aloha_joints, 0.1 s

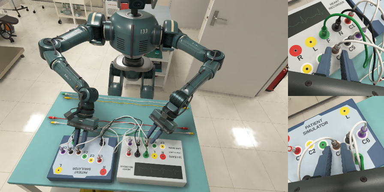R joints 94 28 -106 80 55 -62 78, 665 -169 80, 63 -13 -76, -21 -98 0, 19. L joints 94 39 -104 83 98 -39 -5, 626 125 95, 45 -47 -76, -72 -69 0, 19. Torso joints 369. Base. Camera 981 55 708, -71 4 -71, -3 100 9
[1.648, 0.681, -1.819, 1.447, 1.716, -0.675, -0.089, 0.17, 1.633, 0.483, -1.847, 1.392, 0.963, -1.088, 1.360, 0.17, 0.369, 0.000, 0.000, 0.000]

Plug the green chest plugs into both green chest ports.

[1.729, 0.759, -1.804, 1.542, 1.730, -0.792, -0.084, 0.17, 1.713, 0.551, -1.822, 1.549, 1.023, -1.201, 1.320, 0.17, 0.369, 0.000, 0.000, 0.000]
